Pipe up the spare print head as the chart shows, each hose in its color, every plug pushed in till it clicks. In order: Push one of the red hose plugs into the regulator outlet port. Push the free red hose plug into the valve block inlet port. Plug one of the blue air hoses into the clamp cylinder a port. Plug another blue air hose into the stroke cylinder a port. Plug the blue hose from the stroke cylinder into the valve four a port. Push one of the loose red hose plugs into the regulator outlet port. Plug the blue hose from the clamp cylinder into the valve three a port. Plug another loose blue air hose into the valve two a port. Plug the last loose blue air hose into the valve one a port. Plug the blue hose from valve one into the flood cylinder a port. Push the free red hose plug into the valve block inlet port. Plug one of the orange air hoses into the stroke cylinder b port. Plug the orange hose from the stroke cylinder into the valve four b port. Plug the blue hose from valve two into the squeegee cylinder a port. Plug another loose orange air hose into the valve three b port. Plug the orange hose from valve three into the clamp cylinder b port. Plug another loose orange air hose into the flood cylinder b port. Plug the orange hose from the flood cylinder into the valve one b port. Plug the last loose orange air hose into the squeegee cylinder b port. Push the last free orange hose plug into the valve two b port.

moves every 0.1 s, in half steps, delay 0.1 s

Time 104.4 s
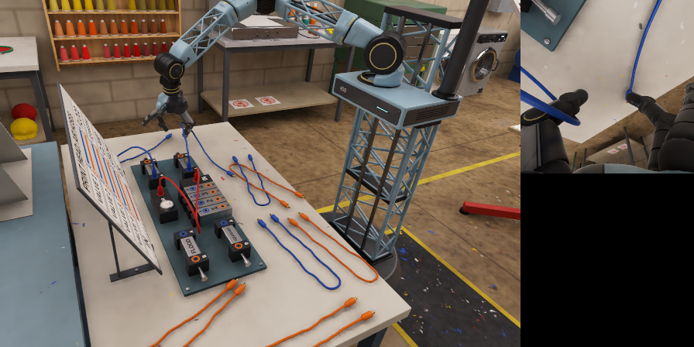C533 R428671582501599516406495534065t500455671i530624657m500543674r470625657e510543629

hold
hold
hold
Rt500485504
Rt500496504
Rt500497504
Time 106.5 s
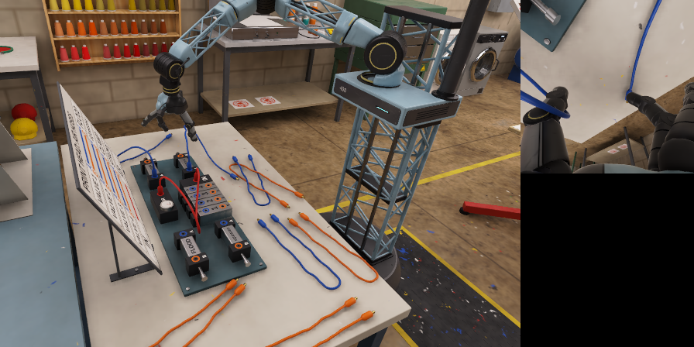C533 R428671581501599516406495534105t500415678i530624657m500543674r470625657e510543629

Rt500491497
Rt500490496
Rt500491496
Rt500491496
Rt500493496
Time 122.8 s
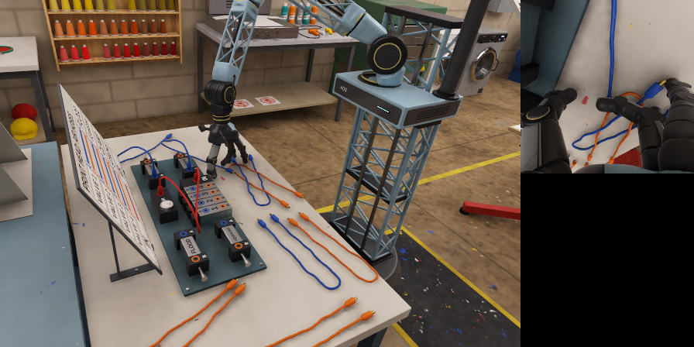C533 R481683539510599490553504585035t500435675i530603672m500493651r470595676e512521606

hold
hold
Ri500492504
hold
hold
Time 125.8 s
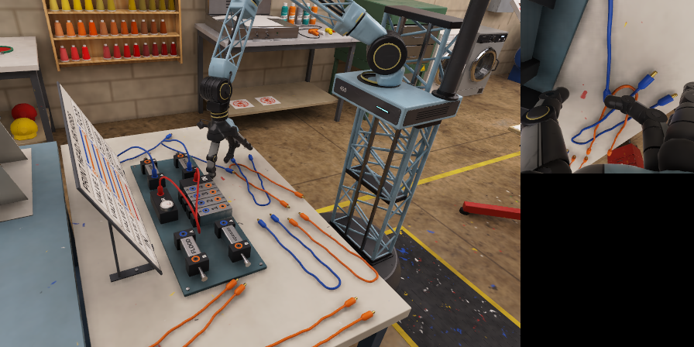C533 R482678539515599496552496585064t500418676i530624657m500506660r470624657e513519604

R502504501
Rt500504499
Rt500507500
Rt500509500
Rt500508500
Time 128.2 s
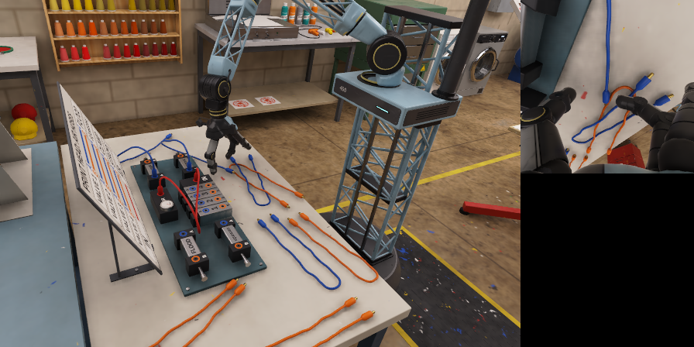C533 R481677540515599496552496585065t500435676i530625657m500524660r470619662e514518605

Rt500509500
Rt500507500
Rt500505500
hold
Rt500501500
Rt500498500
Rt500497500
Rt500496500
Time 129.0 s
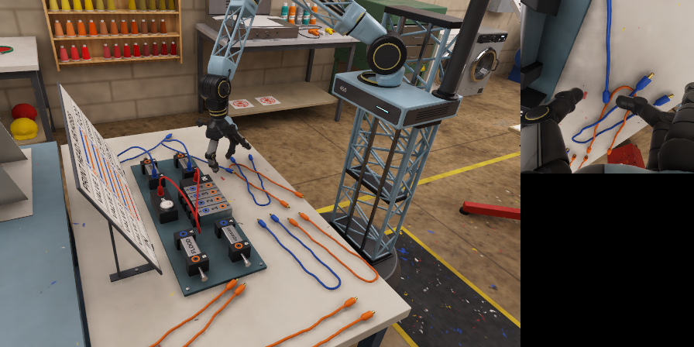C533 R481677540515599496552496585056t500444676i530625657m500524661r470619662e514518605

Rt500490501i500497502m500495498r500504497
Rt500498501i500493506m500489494r500501499
Rt500490500i500501500m500501500r500505495
Rt500496499
Rt500500499
Rm500503501
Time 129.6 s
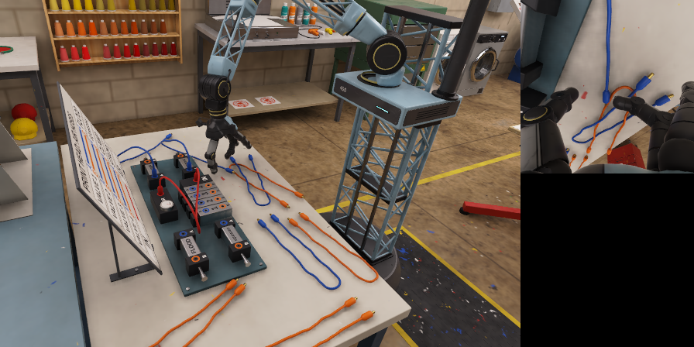C533 R481677540515599496552496585063t500436676i530624658m500522660r470623658e514518605

Rt500502500
hold
Rt500503500
Rt500505500
hold
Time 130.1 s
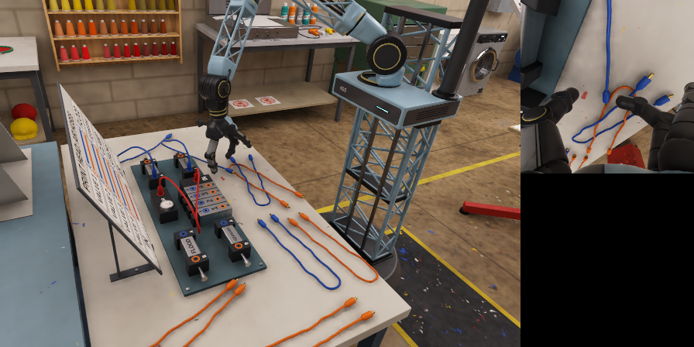C533 R481677540515599496552496585061t500439676i530624657m500524660r470625657e514518605

hold
Rt500502500
Rt500502500
Rt500501500
hold
Rt500499500m500499500
R504518501t500498500m500496500
R508540500t500486500m500495500
R511548499t500490501i500499501m500497499r500499501
R507536498t500488500i500501500m500499500r500500501
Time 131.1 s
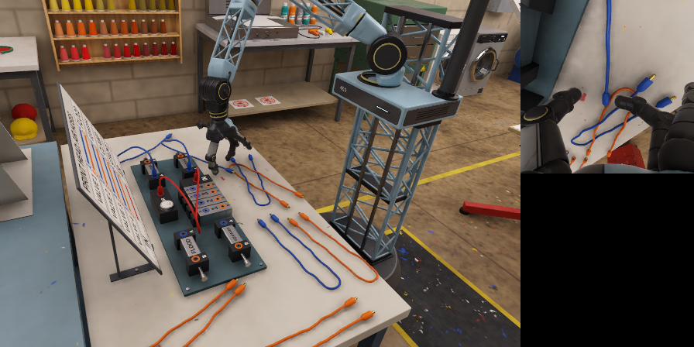C533 R482681540515599495552496585059t500438676i530624657m500520660r470625657e512521604

R500504500t500515499m500523516
Rt500519498m500524516
Rt500520498m500522513
Rt500515497
Rt500507498
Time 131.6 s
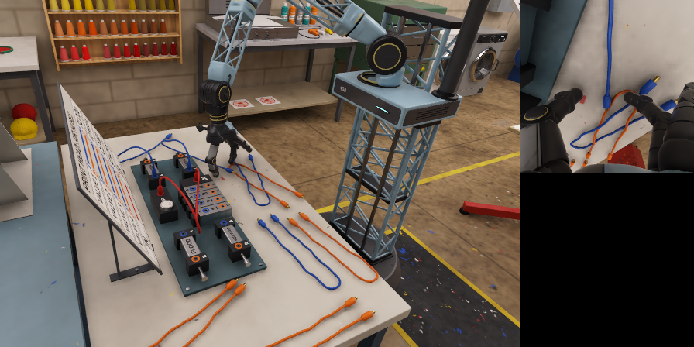C533 R482681540515599496552496585071t500449675i530624658m500543676r470625657e512521604

R502500501t500503499
Rt500500499m500500498
R502494501t500503494m500496493
R502488501t500507489m500492488
R502482501t500510485m500490486
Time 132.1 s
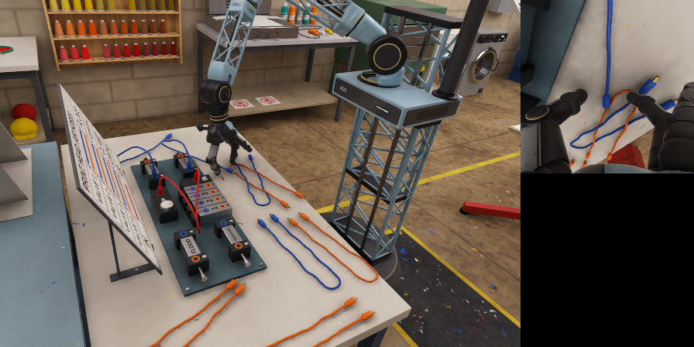C533 R482681540515599496552496585063t500455671i530624658m500542672r470624657e512520604

R504482501t500511489m500490490
R502488501m500490495
Rm500490498
Rt500502500m500495500
Rt500502501m500496500
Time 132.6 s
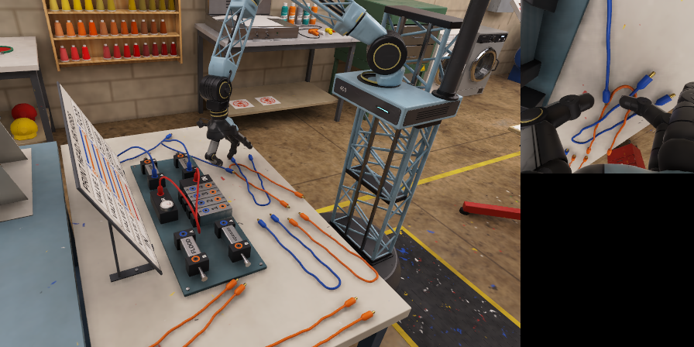C533 R482678540515599496552496585034t500469656i530624658m500527660r470624657e513519605

Rt500505502
Rt500504500i500500499m500498499
Rt500501500m500499500
Rt500502500i500501499
Rt500502499i500502498m500495498r500498501
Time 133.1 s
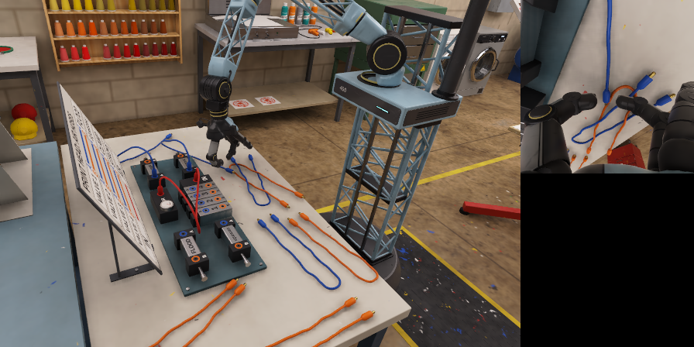C533 R482678540515599496552496585029t500472658i530620661m500524660r470624657e513519605

Rt500499500i500504496m500499500r500500499
Rt500501500i500505496m500501500r500501499
Ri500505496m500501501
R503516503t500504500m500497500
R503536503t500505500m500496500
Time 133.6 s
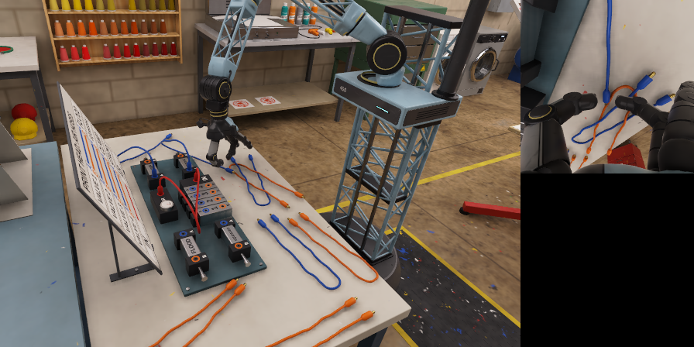C533 R482678540515599496552496585027t500473658i530623659m500523660r470625656e513519605

R506542502t500506500
R504534499t500501500m500499500
R506522500t500503499i500498502m500494498r500496503
R506520502t500501500i500500499m500499501r500500501
R504516501t500501499i500499500m500498499
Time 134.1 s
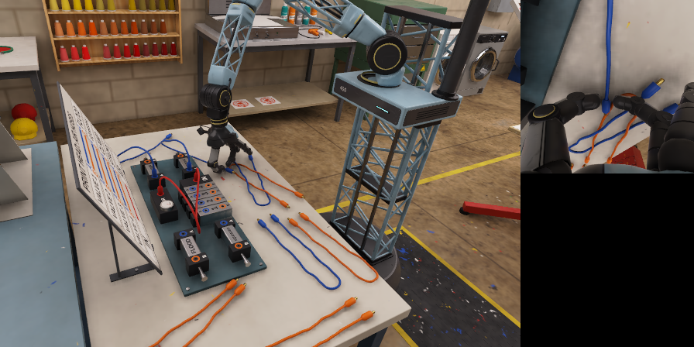C533 R483686540515599496552496585016t500478658i530624657m500517659r470623658e510524603

Rt500501500i500501499m500503501
Ri500505496
R502504501500500500500i500505496m500503502
Rm500503503
hold
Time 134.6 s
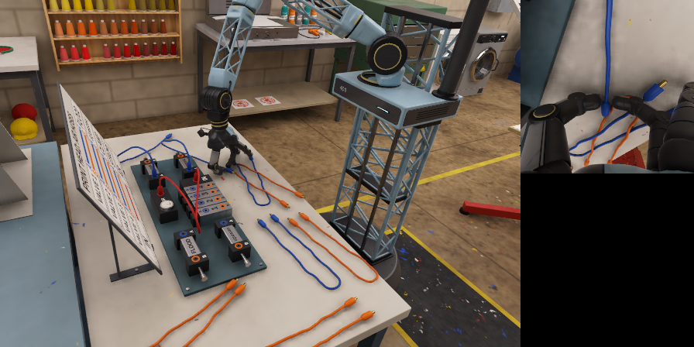C533 R483687540516599496552495585015t500479657i530625657m500517658r470624657e510525603

Rt500502500m500501502
Rt500505501m500497502
Rt500505500i500501499
Rt500505500m500497501
Rt500504500m500502501
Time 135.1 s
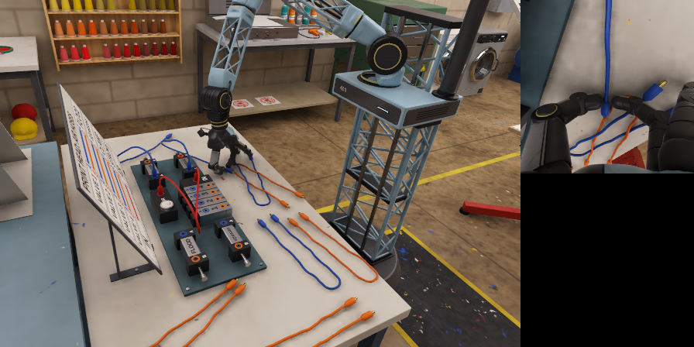C533 R483687540516599496552495585010t500483658i530623658m500516659r470624657e510525603

Rt500504500
Rt500499500m500500501
Rt500501498i500501499m500495499r500498502
Rt500504496i500497502m500489495r500494505
Rt500509494i500494505m500483492r500493506
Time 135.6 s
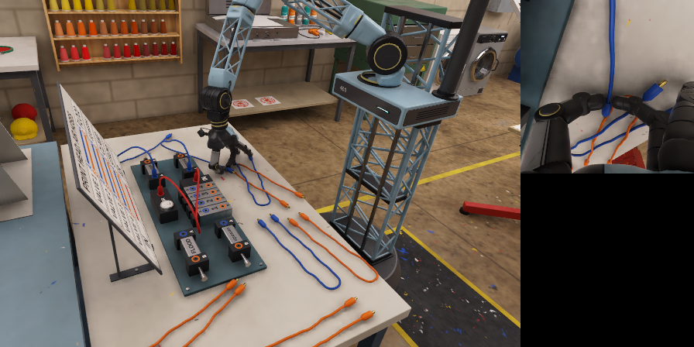C533 R483687540516599496552495585007t500485657i530622659m500516659r470624657e510525603

Rt500509495i500492507m500484492r500492506
Rt500509496i500493505m500486493
R500498500t500509496i500493505m500486493r500492506
R501486498t500510495r500492506
R502470499i500492505m500485492r500492506
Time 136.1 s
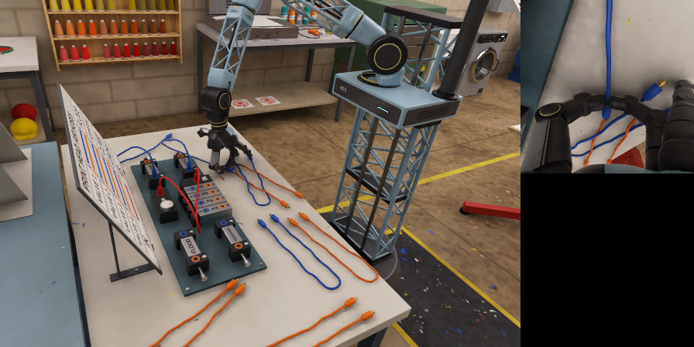C533 R483686540517599497552494585000t500488656i530613666m500510658r470619662e510525603

R502458501t500509496i500493504m500487493r500492505
R501458502t500506498i500494504m500491497r500492505
R502474501t500504499i500493504m500494498r500492505
Rm500493497r500492505
R502500501t500505497i500498501r500492504
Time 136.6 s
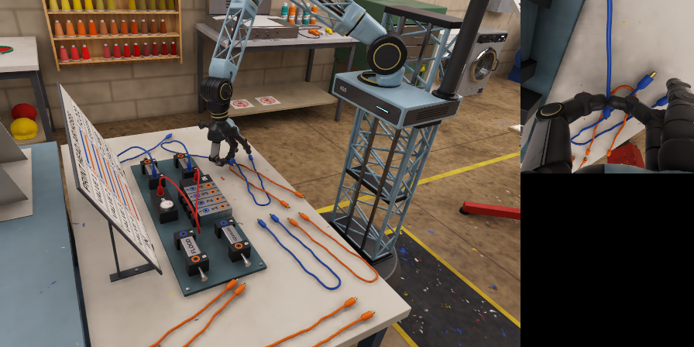C533 R483678540516599496552495585000t500488658i530603673m500511659r470607670e513519605

Ri500498501m500492496r500492504
Rr500493504
hold
R502496501r500496502
R499468496500502500500i500499500
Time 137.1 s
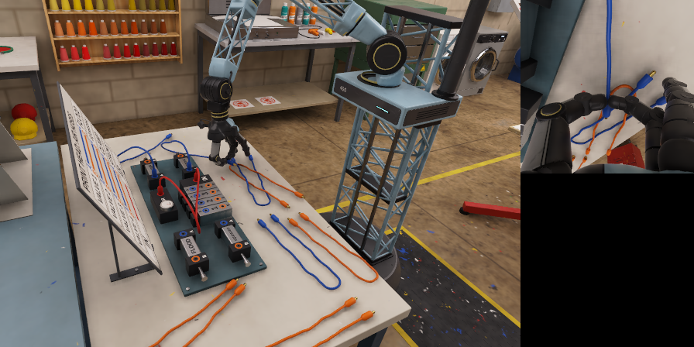C533 R483678540516599496552495585000t500488658i530600675m500511659r470597675e513519605

R497436489501504502500r500498501e517468486
R493404481508508507500t500506497i500499500m500491496
R493390475515512511500i500497501
R490386470526514518500t500507496m500489494e545422420
R489394467532514526500t500509495i500497501m500487492e549426396
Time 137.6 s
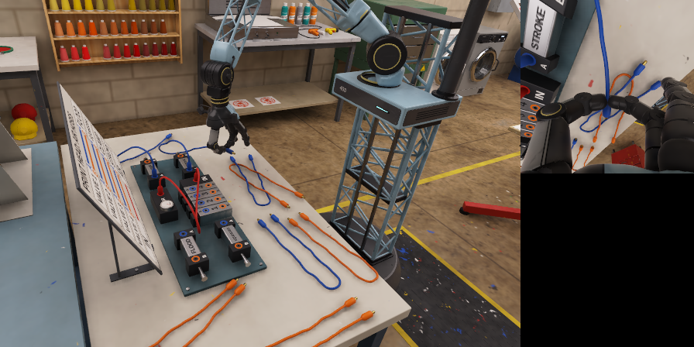C533 R481659536510599502558492581000t500488658i530597675m500511660r470594676e524501596

R486414462535514529500t500510494m500485491e537452392
R486436456534512531500t500511493m500483490e515486404
R484454457534510531500t500511493m500482489e495512413
R480462456534508531500e492518401
R481474452534506533500e493526387
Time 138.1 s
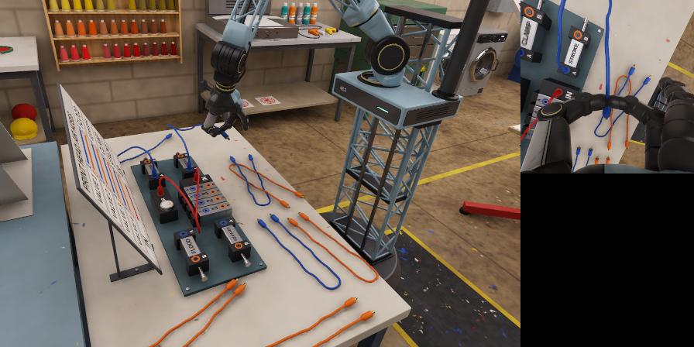C533 R476640527487594530569487571000t500488658i530595676m500510659r470594676e531493575

R482484449534506533500
R484490451534506533500
R480492450533504535500
R480496448535502538500t500512493
R479500446536502540500
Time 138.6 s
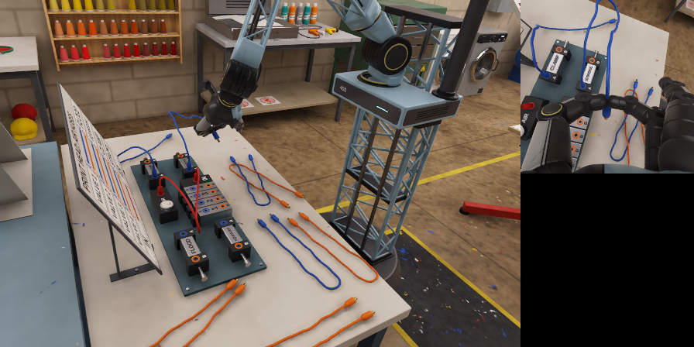C533 R470636516466576555576488564000t500488658i530595676m500510659r470594676e532500547

R478504441537502543500
R474508434538500545500
R472512427540500548500
R474524427539498545500
R478546435534498540500
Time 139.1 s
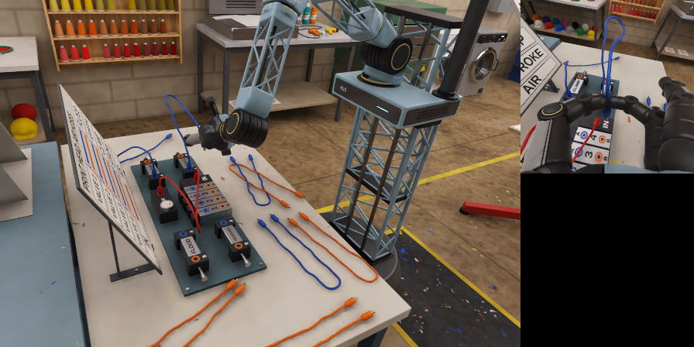C533 R462636500447539575580496559000t500489658i530595676m500510659r470594676e535523515

R480564448526496531500e518650393
R487578469517496520500e519632416
R496584486e511608445
R500582500
R499570504
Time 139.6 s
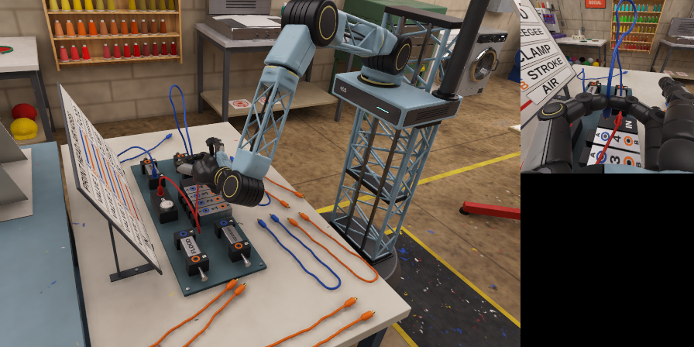C533 R458652491441517579580501560000t500489658i530595676m500510659r470594676e538549498

R501544502
Rt500508495i500499501m500487493r500499500
Rt500505497i500498501m500492496
Ri500499500
Rr500501500
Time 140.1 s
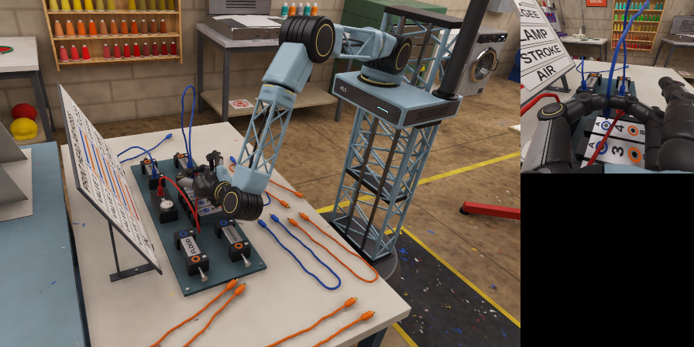C533 R458659491440517578579501561000t500489658i530594677m500511660r470593677e537553497

hold
hold
R503498503
hold
hold
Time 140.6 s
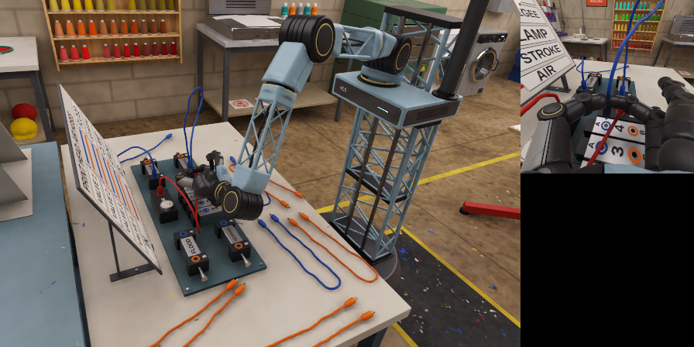C533 R458659491440517578579501561000t500489658i530594676m500511660r470594676e537552498

hold
hold
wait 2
R502508499
R502516499
R502522499
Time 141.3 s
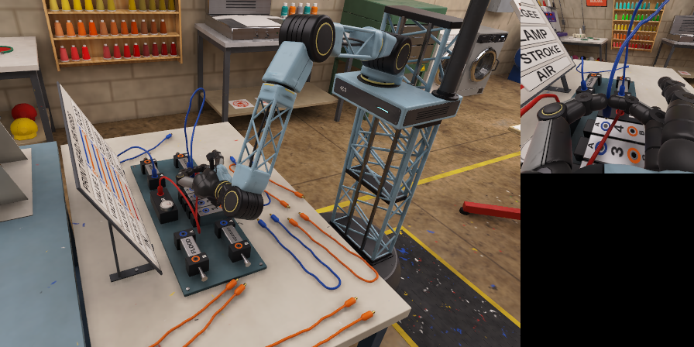C533 R458660491440517578579501561000t500489658i530594676m500511660r470594676e537554497

R502520501
R502516501
R502514501
R502512501
R504512501
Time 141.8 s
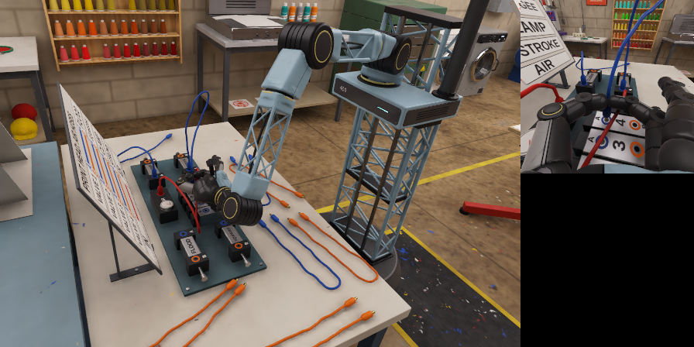C533 R458664491440517578580501561000t500489658i530594676m500511660r470594676e537558497

R502512501
R502512501i500501500m500490495
R502512501t500507496m500488494
R502512501t500508495m500487493
R502510501t500510494m500485491
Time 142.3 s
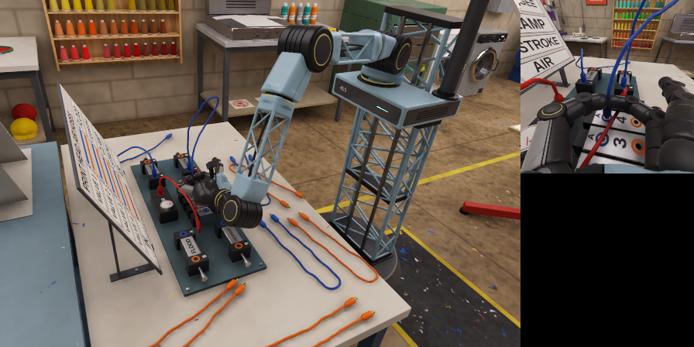C533 R458666490440517578580501561000t500489658i530595676m500511660r470594676e537559496

Rt500511493m500483490
Rt500512493m500482489
hold
hold
Rm500481489
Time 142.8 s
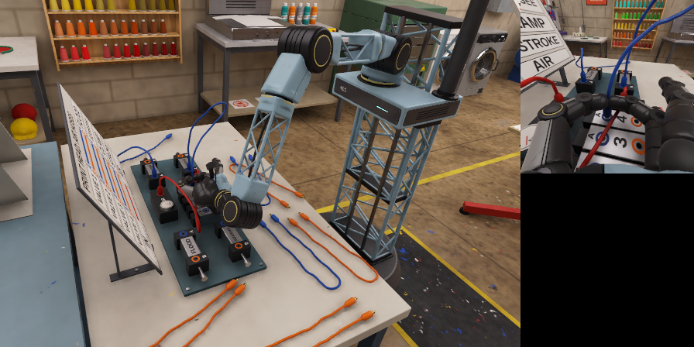C533 R458666490440517578579501561000t500489658i530595676m500511660r470594676e537560496

hold
hold
hold
hold
R504512501t500517488i500501499m500473481r500502499
R504514501t500520485i500501500m500469476r500501499
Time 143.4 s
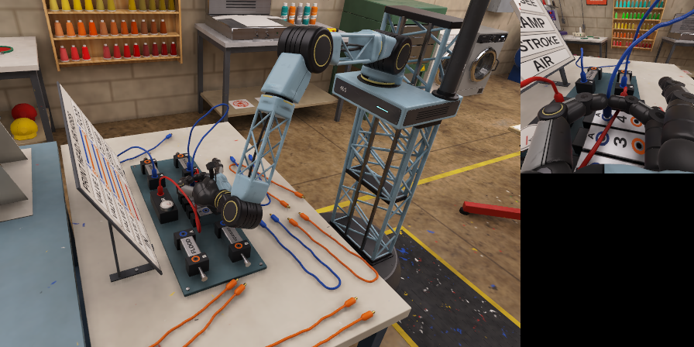C533 R458666490440517578579501561000t500489658i530595676m500510660r470595676e537560496

R504518501t500521485m500468476
R502522501i500499500
R502524501m500468476
R501522502t500520485i500499500r500499501
hold
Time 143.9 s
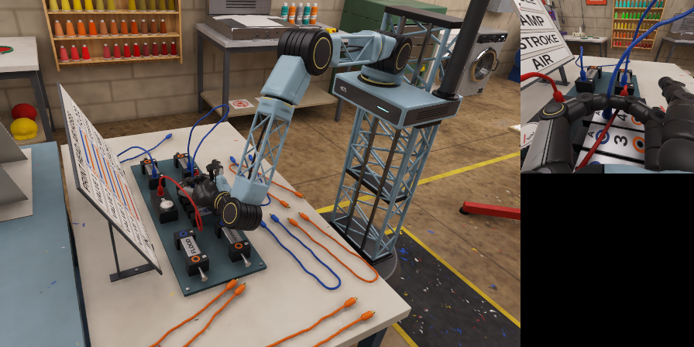C533 R458667491440517578580501561000t500490658i530594676m500510659r470596675e536561496

R501522502
hold
hold
hold
hold
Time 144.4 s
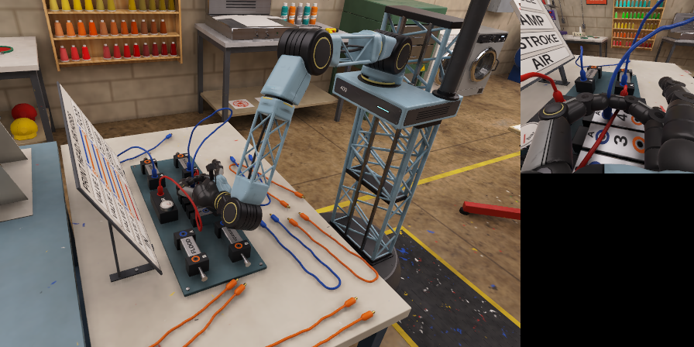C533 R458667491440517578580501561000t500490658i530595676m500510659r470596676e536561496

hold
hold
hold
hold
hold
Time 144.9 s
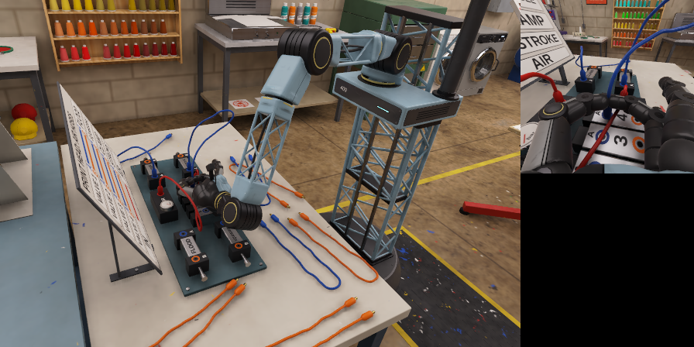C533 R458667491440517578580501561000t500490658i530595676m500510659r470596676e536561496

Rt500505499i500494502m500483492
Rt500469514i500495501m500512504r500497501
R501520504t500470512i500495501m500515507r500496502
Rt500467512i500495500m500517507r500495502
Rt500474503i500495500m500518506
Rt500484500i500494501m500518505r500493503
Rt500494499i500493501m500514505r500493503
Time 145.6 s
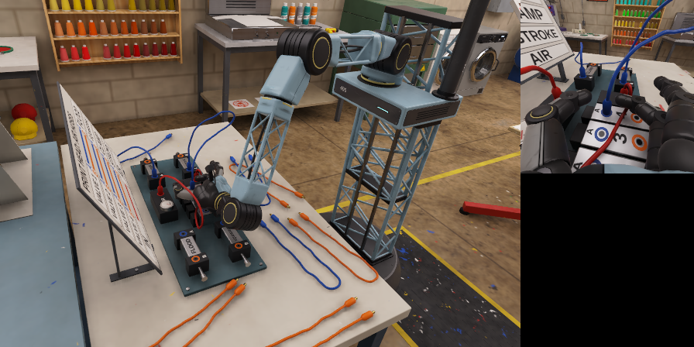C533 R458669490441519578580498561049t500455671i530585677m500527667r470595676e536561497

Rt500501499m500509504r500493504
R499510504t500502499i500496500r500494504
Rt500499501m500503501
Rr500492504
Rr500490504
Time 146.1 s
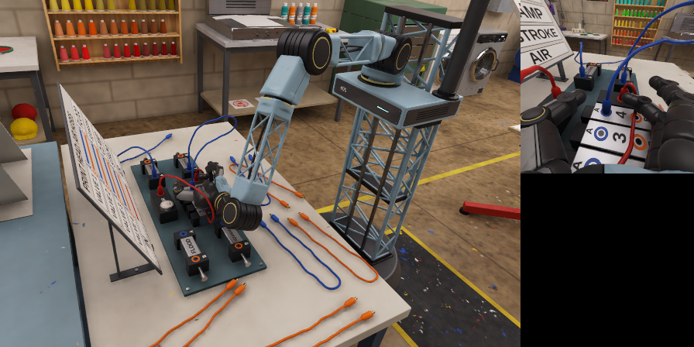C533 R459669490441519578579498561061t500451671i530579678m500535671r470597676e536561497

hold
R503504497496500507500r500492503
R515488479491500503500r500493502
R523476467481502494500r500495501
R520476468465502479500r500499499
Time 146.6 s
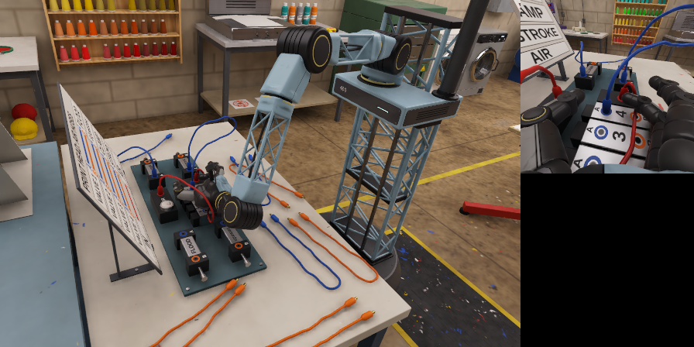C533 R460667488441523577579499561062t500450672i530579678m500535671r470590678e536556497

R512486481452502467500r500504498
R505492489443502460500t500505502m500501503r500506498
R506496487442500457500t500508503m500498504
R506492487442500455500t500509503
R505492491444500456500t500508502m500499503e448444616
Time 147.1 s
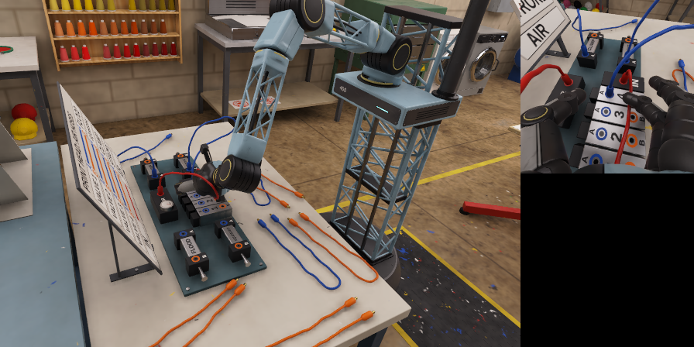C533 R463665482455567559580501561058t500454674i530579678m500536674r470594676e526532519

R504490493444500456500m500501503e450458615
R505486489448500459500m500502503e457470608
R507472485452500465500e458482602
R508456481461500471500t500502500e464492591
R509436478476500482500e474498563
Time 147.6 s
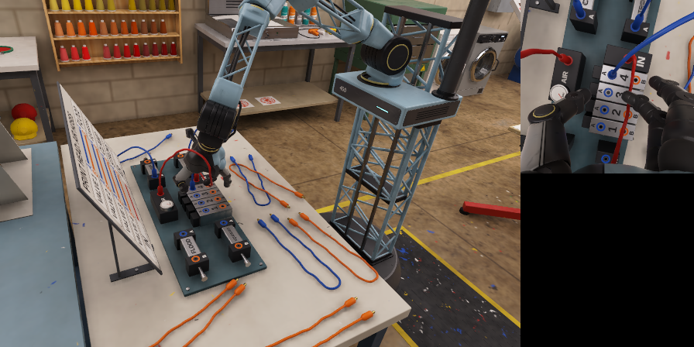C533 R465661478482595523580501561053t500460676i530579678m500536678r470595676e519520546

R513424472
R516424469497502497500
R518428470
R516444474
R518456474
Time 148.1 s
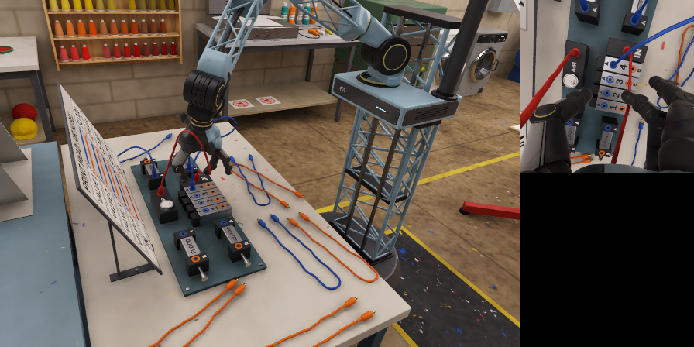C533 R465647474491598516580498560051t500461676i530579678m500535678r470594676e519516551

hold
hold
R504498499
hold
hold
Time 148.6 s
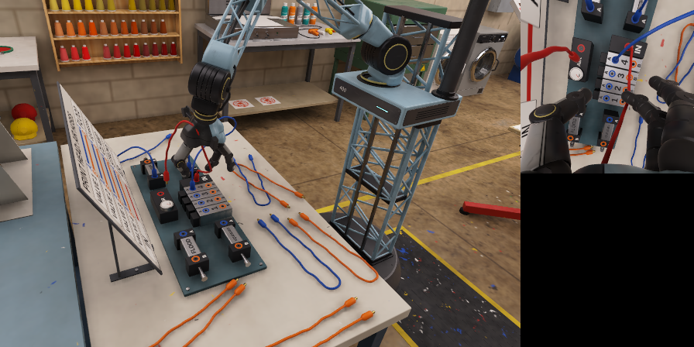C533 R467644472487598516579501561051t500461676i530579678m500535678r470595676e520514550

hold
R505496497
hold
hold
hold
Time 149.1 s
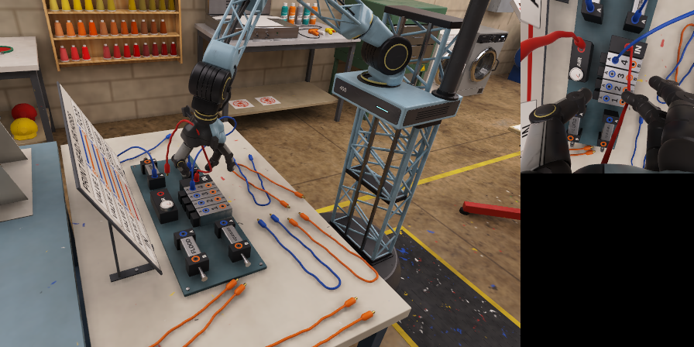C533 R466644472487598516580501561051t500461676i530579678m500535678r470595676e520514550

hold
hold
hold
hold
hold
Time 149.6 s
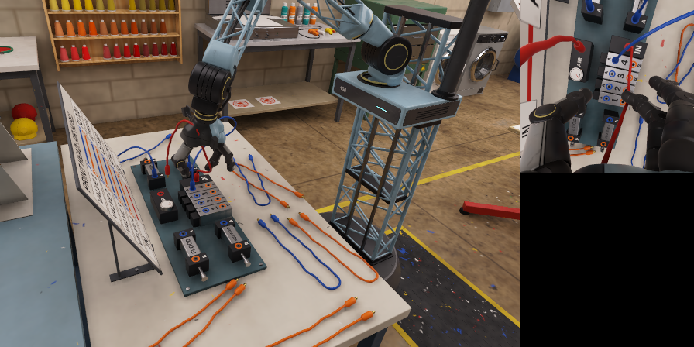C533 R466644472487598516580501561051t500461676i530579678m500535678r470595676e521514550

hold
hold
hold
hold
hold
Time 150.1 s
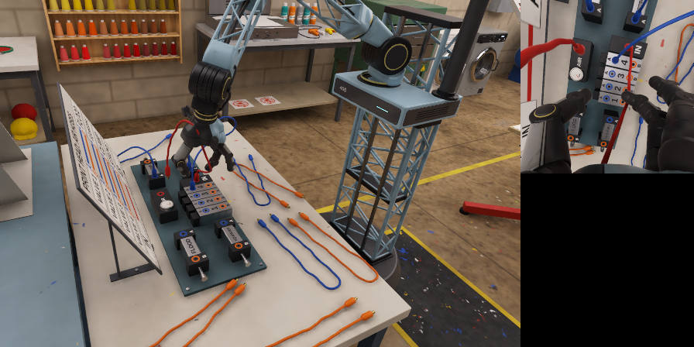C533 R466644472487598516580501561051t500461676i530579678m500535678r470595676e521514550

hold
hold
hold
hold
hold
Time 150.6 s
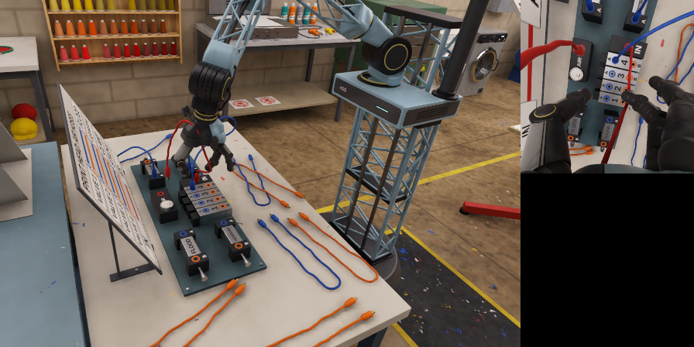C533 R466644472487598516580501561051t500461676i530579678m500535678r470595676e520514550

R530502490501500498500
R556504481501498498500
R575506475500496500500
R580502470500494500500
R586500465499494498500
